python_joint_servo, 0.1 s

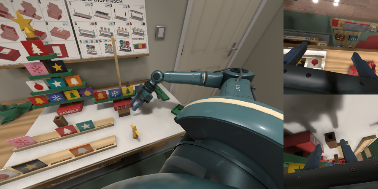R joints 79 88 -88 113 118 -52 -51, 415 -305 68, 29 60 -75, -90 44 1, 46. L joints 73 84 -54 136 91 -95 21, 342 314 145, 25 -1 -97, 49 86 12, 110. Torso joints 296. Base. Head -44 36. Camera 92 -61 439, 58 -56 -59, -69 -72 0
right.servo_j([1.386, 1.541, -1.536, 1.979, 2.058, -0.915, -0.895])
right.gripper.move(0.046)
left.servo_j([1.268, 1.467, -0.939, 2.376, 1.593, -1.655, 0.365])
left.gripper.move(0.110)
torso.move(0.296)
base.move(0.000, 0.000, 0.000)
head.move(-0.765, 0.631)

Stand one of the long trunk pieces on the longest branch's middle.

right.servo_j([1.381, 1.543, -1.539, 1.976, 2.061, -0.908, -0.909])
left.servo_j([1.269, 1.466, -0.939, 2.377, 1.593, -1.656, 0.367])
